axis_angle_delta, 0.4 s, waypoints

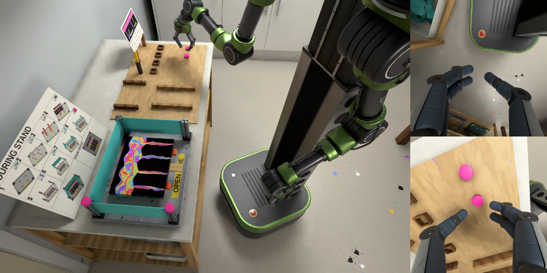R 228 -684 883, -3 4 -100, -74 67 5, 39, tips 0 -29 145, 12 28 146, -12 28 146. L 147 222 673, 5 0 -100, -100 0 -5, 20, tips 0 19 145, 12 -18 146, -12 -18 146. Base. Camera 565 503 1748, -20 -54 -82, -93 37 -2

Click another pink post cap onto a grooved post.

right position: 0.1 0.0 -4.8; rotation: -0.89 0.38 -0.25 0.7; thumb: 0.0 0.0 -0.1; index: 0.0 0.1 0.0; middle: 0.0 0.0 0.0
left position: 0.0 0.0 0.0; gripper: 1.9; thumb: 0.0 0.0 0.1; index: 0.0 0.0 0.1; middle: 0.0 0.0 0.1
base: 0.0 0.0 0.0
